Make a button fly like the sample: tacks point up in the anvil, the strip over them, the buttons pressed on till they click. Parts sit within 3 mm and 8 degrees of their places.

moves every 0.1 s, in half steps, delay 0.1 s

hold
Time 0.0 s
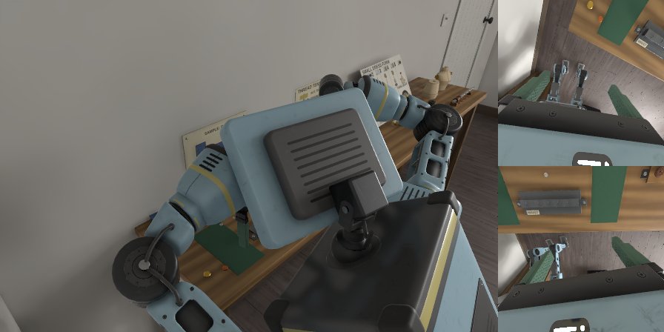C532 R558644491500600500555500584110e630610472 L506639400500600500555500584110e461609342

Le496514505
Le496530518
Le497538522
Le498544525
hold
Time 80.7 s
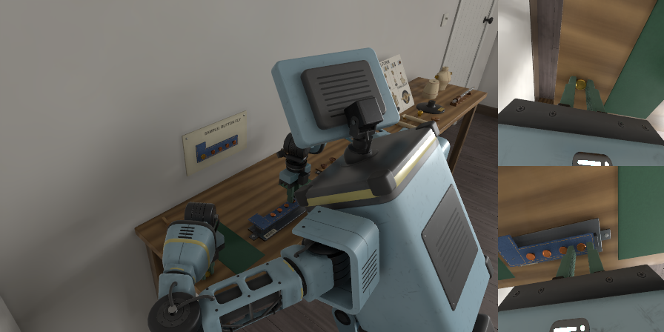C532 R537692497499600500570500571023e585645556 L469703423500600500571500571019e468650345

R500500500
R500500500500500500478
hold
hold
hold
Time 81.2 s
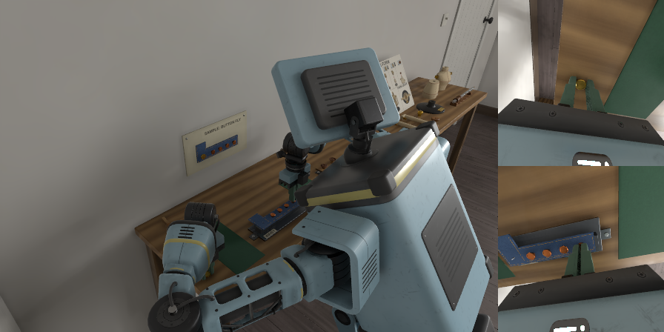C532 R537692496500600499570500571000e585645556 L469703423500600500571500571019e468650345

hold
R500506500
R500512500
R500516500e502500501
R500518500
R499522502 L500500500
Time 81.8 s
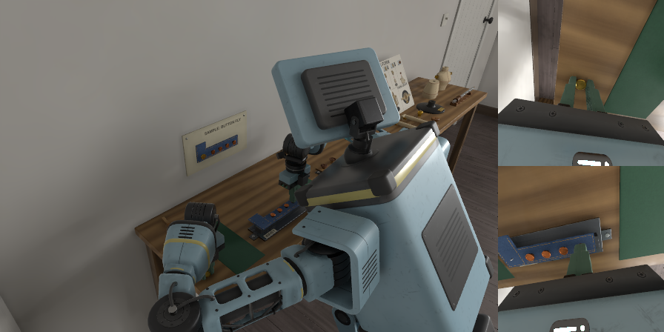C532 R537693496500600500570501571000e585645556 L469703423500600500571500571019e468650345

R501526503501500498500
R501528503
hold
hold
R501512503
R501498503 L497498501
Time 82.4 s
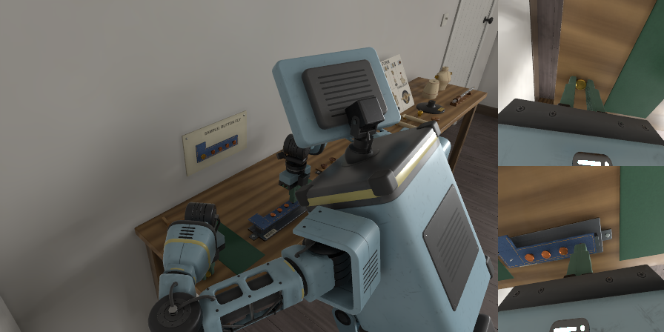C532 R537693496499600500570501571000e585645556 L469703423500600500571500571019e468650345

R501484504 L499486502
R499472510500500500530 L504470506
R498464531 L519450521
R499460556 L532440538
R499468575 L547450555e472484567
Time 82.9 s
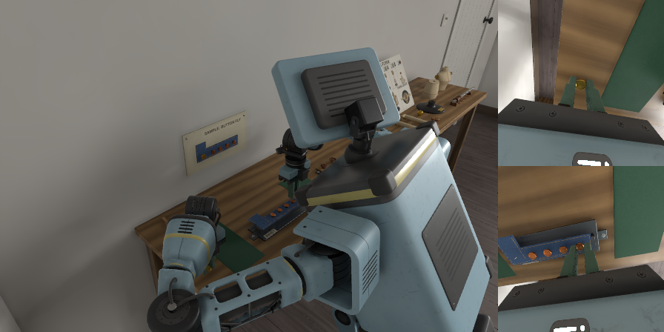C532 R537688500500600500570500571021e587642557 L470697425500600500571500571019e466648348

R500480586 L558466567e471484585
R499490588 L565482573
R498496579 L567494574
R498500558 L566500576
R499502535 L564502575
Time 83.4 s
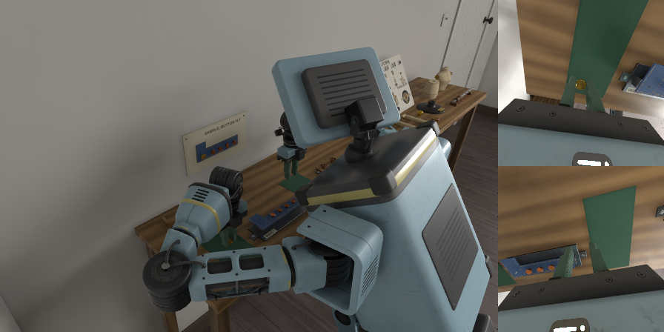C532 R537683522500600499570500571030e601641562 L486688443500600500571500571019e459646371

R499500516 L564502575e502494606
R501500504 L567502574
L563506571
L557514565
L540518546
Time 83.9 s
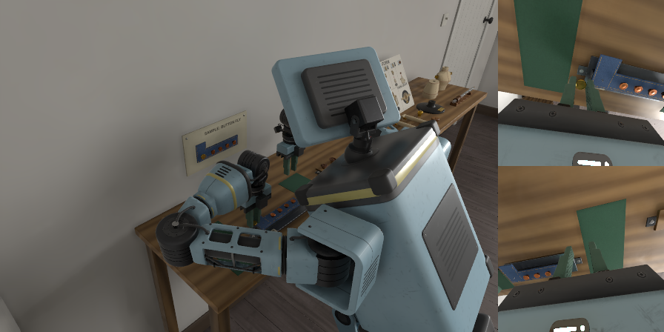C532 R537683527500600500570500571030e603641563 L505689464500600500570500571019e460646401

L523518526
L511510512
hold
hold
hold
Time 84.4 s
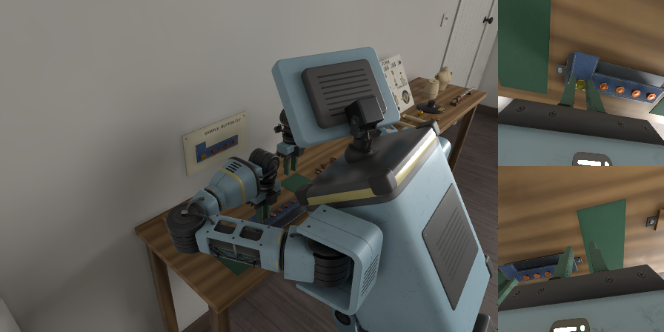C532 R537683527500600500570500571030e603641563 L511692471500600500570500571019e463648410

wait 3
L498504499
L498508499
L500512500
L500512500
L500508500
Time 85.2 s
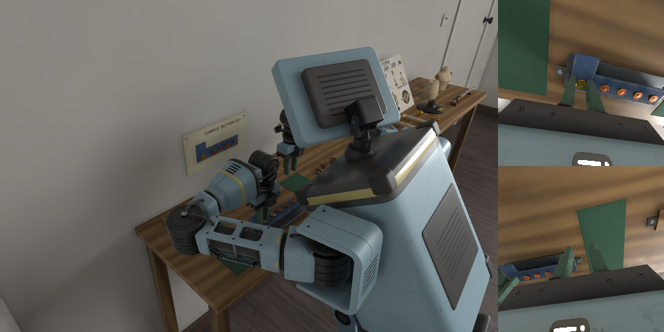C532 R537683527500600500570500571030e603641563 L511694471500600500571500571019e463649410

hold
hold
L500502500499500502510
L500502500499500502507
L500502500500500500500
hold
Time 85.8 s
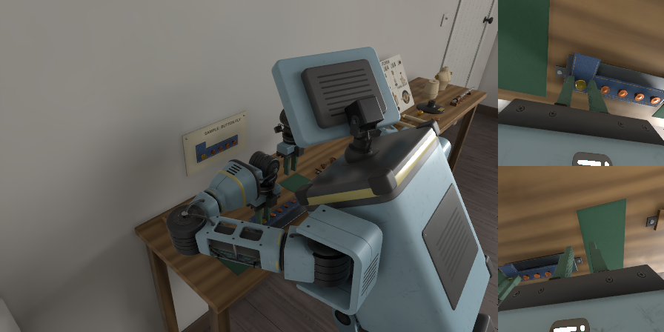C532 R537683527500600500570500571030e603641563 L511695471500600500571500571026e463649410

L500494500
L503484499
L503482497
hold
L500498500
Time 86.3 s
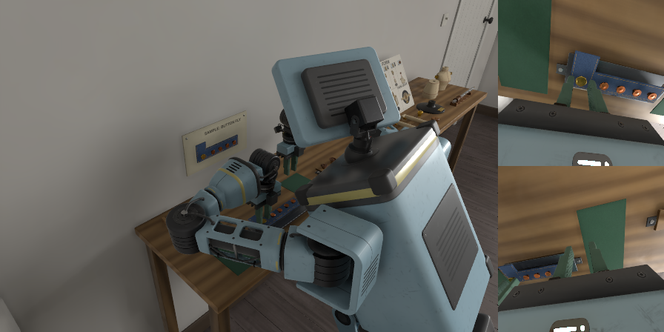C532 R537683527500600500570500571030e603641563 L511692470500600500571500571026e463648410

L500500500500500500474
hold
hold
hold
hold
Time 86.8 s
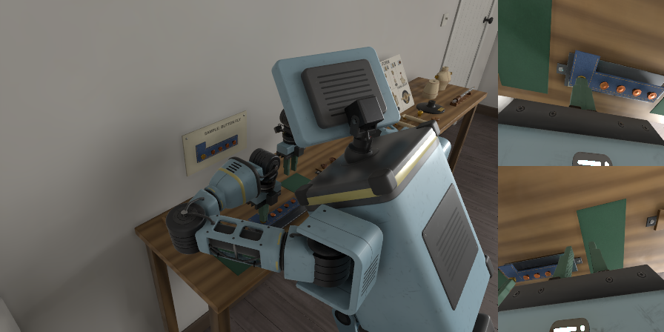C532 R537683527500600500570500571030e603641563 L511692470500600500571500571000e463648410

L500506500
L500512500
L500516500
L500518500
L500526500
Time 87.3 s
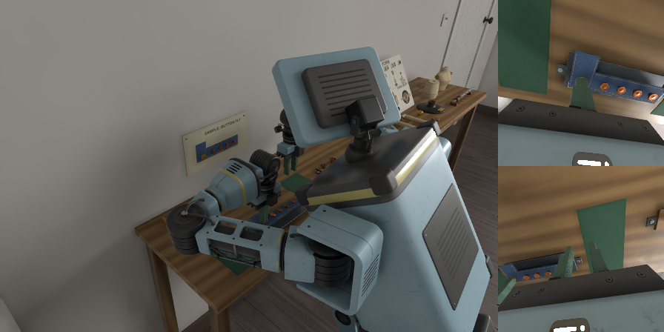C532 R537683527500600500570500571030e603641563 L511693470500600500571500571000e463648410

L500530500
L500530500
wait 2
L498514499
L498498499
L498486499
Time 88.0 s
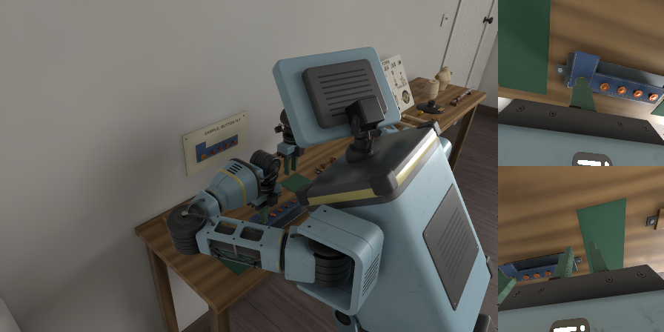C532 R537683527500600500570500571030e603642563 L511693470500600500571500571000e463648410

L499470497
L493448489e494464487
L483430480500500500540e493446477
L472424468e490442459
L465430457e490434440
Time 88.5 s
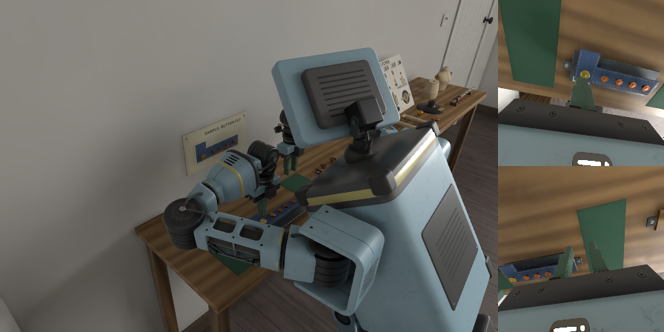C532 R537683527500600500570500571030e603642563 L509682468500600500570500571000e462641408

L461436452e492444432
L463446452e494466435
L472466464
L480480477
L491490489
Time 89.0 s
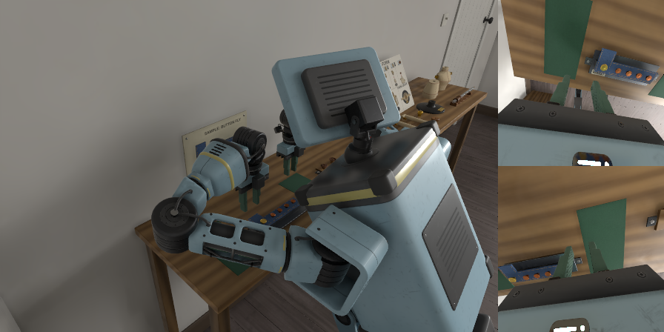C532 R537683527500600500570500571030e603642563 L500667456500600500571500571040e460629392

hold
L500500500
hold
hold
hold
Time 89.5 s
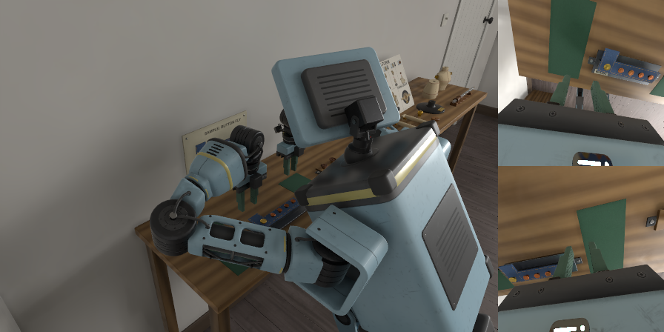C532 R537683527500600500570500571030e603642563 L499666455500600500571500571040e460629390

hold
hold
hold
hold
hold
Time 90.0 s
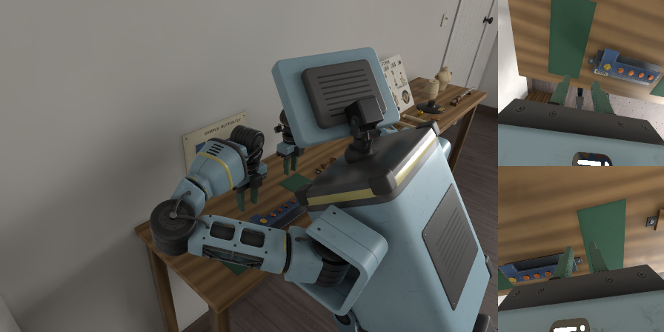C532 R537683527500600500570500571030e603642563 L499666455500600500571500571040e460629390

done
